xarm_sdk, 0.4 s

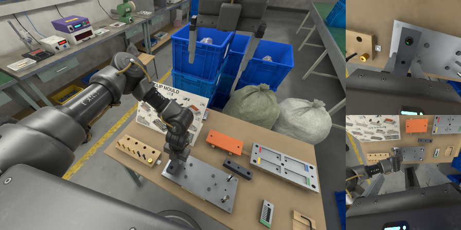R 458 13 588, 0 0 -100, 0 -100 0, 110. L 402 87 93, 0 0 -100, -19 -98 0, 36. Base. Camera 126 23 753, 63 19 -76, 29 -96 0
right.set_servo_cartesian([458.1, 12.8, 587.9, 180.0, 0.1, 0.0])
right.set_gripper_position(850)
left.set_servo_cartesian([401.7, 87.4, 92.8, -179.9, -0.1, -11.1])
left.set_gripper_position(277)
base.move(0.0, 0.0, 0.0)

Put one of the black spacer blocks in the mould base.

right.set_servo_cartesian([456.9, 12.9, 588.3, 180.0, 0.0, 0.0])
left.set_servo_cartesian([401.4, 88.1, 58.5, -179.9, -0.2, -11.1])
left.set_gripper_position(0)
base.move(-0.1, 0.0, 0.0)
